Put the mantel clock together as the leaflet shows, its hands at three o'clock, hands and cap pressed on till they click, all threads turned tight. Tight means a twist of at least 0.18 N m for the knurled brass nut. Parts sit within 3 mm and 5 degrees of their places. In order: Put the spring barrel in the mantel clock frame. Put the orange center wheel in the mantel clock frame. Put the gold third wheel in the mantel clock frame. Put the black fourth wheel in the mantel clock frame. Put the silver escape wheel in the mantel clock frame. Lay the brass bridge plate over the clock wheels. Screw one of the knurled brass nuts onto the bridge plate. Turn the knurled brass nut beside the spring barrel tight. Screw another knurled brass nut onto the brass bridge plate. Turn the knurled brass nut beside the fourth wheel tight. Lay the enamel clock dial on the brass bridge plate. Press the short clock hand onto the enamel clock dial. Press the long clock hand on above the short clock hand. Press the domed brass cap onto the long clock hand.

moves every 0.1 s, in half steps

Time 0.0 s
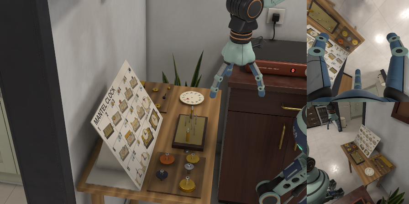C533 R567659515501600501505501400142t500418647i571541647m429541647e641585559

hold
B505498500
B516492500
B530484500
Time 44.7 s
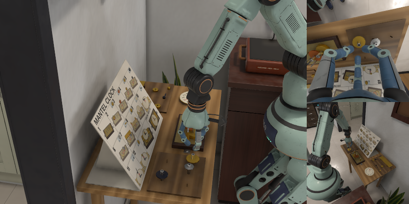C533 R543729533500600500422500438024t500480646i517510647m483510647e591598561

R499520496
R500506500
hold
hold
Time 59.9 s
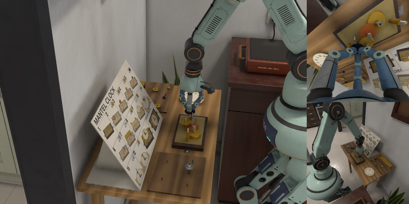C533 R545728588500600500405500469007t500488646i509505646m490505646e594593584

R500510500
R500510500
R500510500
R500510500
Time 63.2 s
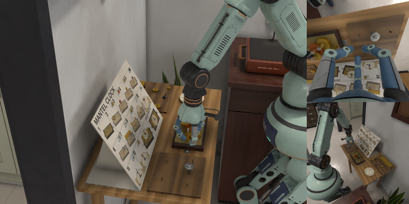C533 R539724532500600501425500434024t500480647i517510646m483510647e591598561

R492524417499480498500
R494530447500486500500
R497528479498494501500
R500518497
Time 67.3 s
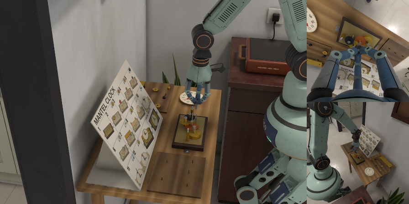C533 R550713582500600499476499403006t500491646i511507647m490506646e609586582

R504540526503492500500
R501540510503494500500
R500532503
R500518500
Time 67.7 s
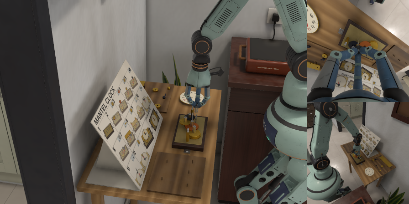C533 R551721586500600500481500402006t500491646i510507647m490506646e603588583

hold
hold
hold
R500500500m515497493
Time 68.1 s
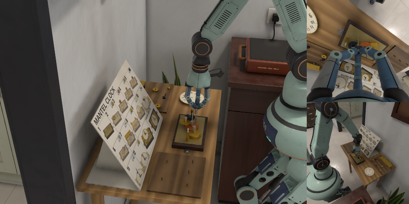C533 R551722586500600500481500402006t500491646i510507647m490506646e602589583

R503502500
R503506500
R502508499
R500510500i483492490m514496493
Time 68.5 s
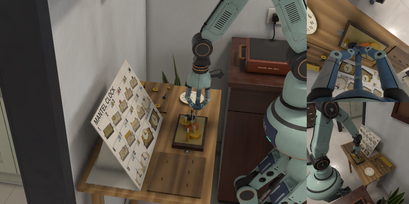C533 R551723586500600500481500402007t500491646i511507647m490507646e601589583

R500510500
R500510500
R501510502
R500510503
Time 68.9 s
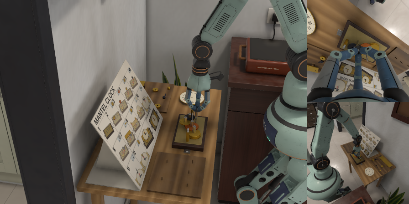C533 R551725586500600500481500402007t500491646i510508647m490507646e600590583

R498510501
R498510501
R500510500
R501510502
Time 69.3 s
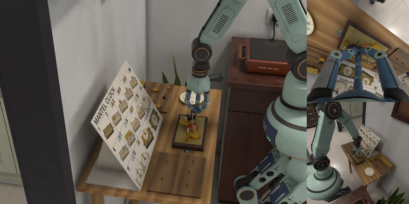C533 R551727586500600500481500402007t500491646i510508647m490507647e598591583

R500512500
R500510500
R500510500
R500510500
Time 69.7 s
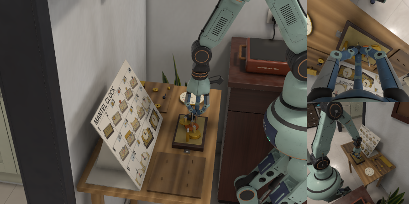C533 R551730586500600500481500402007t500491646i510508647m490507647e596592583

R500510500
R498510501t500508496i483492489
R498510501
R500510500
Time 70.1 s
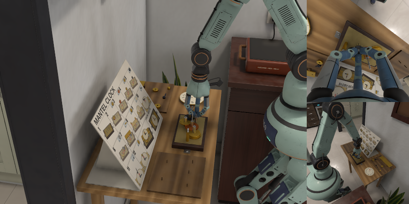C533 R551732586500600500481500402007t500491646i510508646m490507647e594593583

R500510500
R500510500
R500510500
R500508500
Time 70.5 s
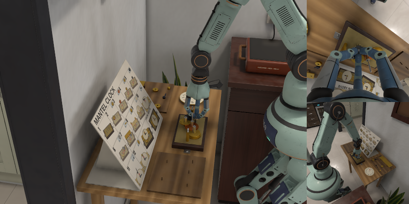C533 R551734586500600500481500402007t500491646i510508646m490507647e592595583

hold
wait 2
Rt500504498i491496496m508498497
Rt500499500i499500500m501500500
R500498500t500498500i502501500m498501500
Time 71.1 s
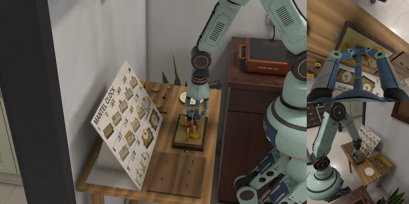C533 R551734586500600500481500402009t500490646i511509647m489507647e592595583

R500496500t500496500i503502500m497502500
R500486500m497502499
R500468500
R500442503t500497500i501499500m499500500
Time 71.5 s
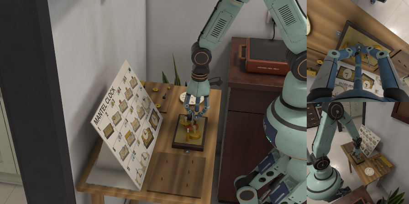C533 R551729586500600500481500402016t500486646i513510647m486509646e595593583

R492424509500504500500t500493500i505501500m496502500
R466448534500522500500t500481500i515507500m486507500
R438482559500542500500t500475501i525513500m476513500
R421502574499552498500t500468500i529516500m471516500
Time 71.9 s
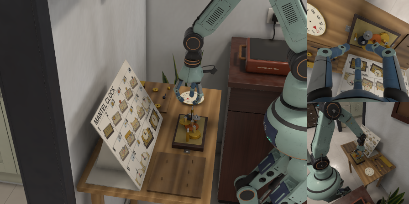C533 R542720595500600500460500408054t500465647i530518647m470518647e599590585

R421506576500552500500t500477500
R423506577500550500500
R426506574501550502500
R424508574501550502500
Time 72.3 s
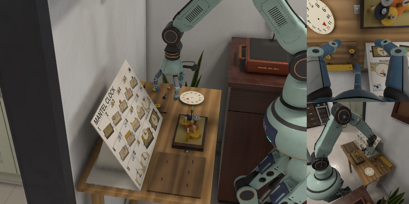C533 R525722611500600500428500430091t500446647i546527647m454527647e587599592

R422508575501550502500i501500500
R423508577501550502500
R425506575501550502500
R424506574501552502500
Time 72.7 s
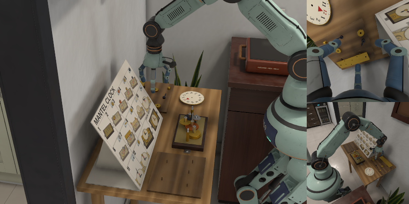C533 R508723628501600500407501462092t500446647i547527647m454527646e576610601

R424508574501550502500
R422508575500550503500
R425508572500550503500
R431514567501548502500
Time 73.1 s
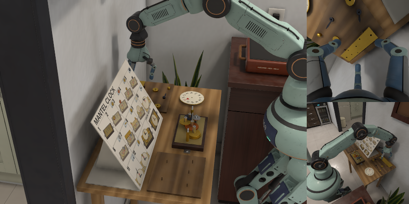C533 R492725644501600500400501500092t500446647i547527647m454527646e566627610

R440522559501544502500
R460528537500530503500
R482528516500516503500
R495516504
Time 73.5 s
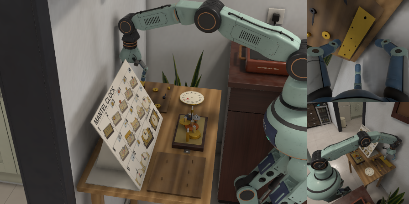C533 R485731650500600499402500520092t500446647i547527647m454527646e561644616

R498506501
hold
R500500500
R502502499
R502512499
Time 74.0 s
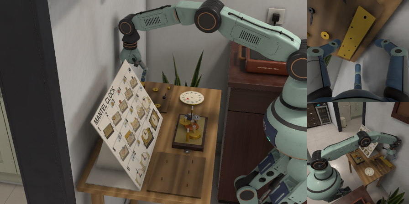C533 R485731650500600500402500519092t500446647i547527647m454527646e561644616

R502524499
R503540500
R504550499
R504548499
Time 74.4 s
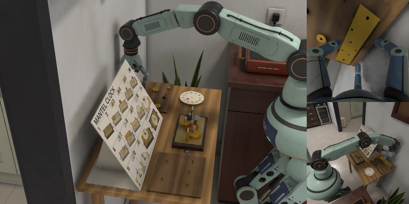C533 R485739650500600500402500519092t500446647i547527647m454527646e560647616

R502538499t500505500i496498500m504497500
R500528500
R502522499t500505500i496498500m504497500
R500512500t500499500i496497500m505498500
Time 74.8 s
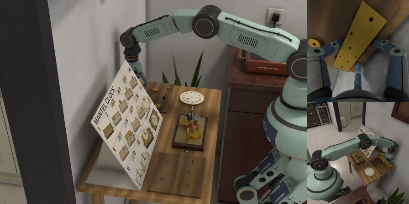C533 R486746650500600500402500519084t500450647i543525647m457524646e559651616

Rt500499500i496497500m505498500
Ri496497500m505498500
R500500500i496498500m504497500
Ri495498500m504497500
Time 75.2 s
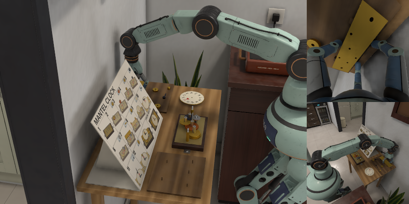C533 R485746650500600500402500519077t500449647i539522647m462522647e559651616

Ri495498500m504497500
Ri495497500m504498500
Ri495497500m504498500
Ri495497500m504498500
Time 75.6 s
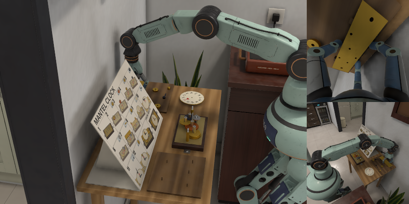C533 R485746650500600500402500519070t500449647i533520647m466519647e559651616

Ri495497500m504498500
Ri495497500m504498500
Ri498499500m504497500
Ri500500499m504497500
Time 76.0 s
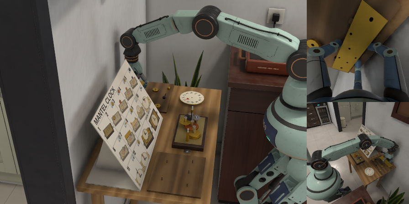C533 R485746650500600500402500519063t500449647i529518647m471517647e559651616

Rm504497500
Rm505497500
Rm505497500
Rm505496500
Ri501500500m505495499
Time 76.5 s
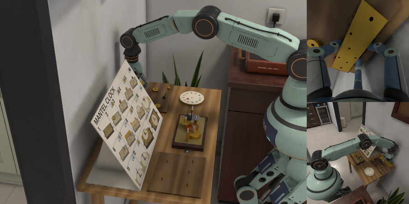C533 R485746650500600500402500519061t500449647i530518646m475516648e559651616

Rm506495499
Rm506495499
hold
Rt500500499m506495499
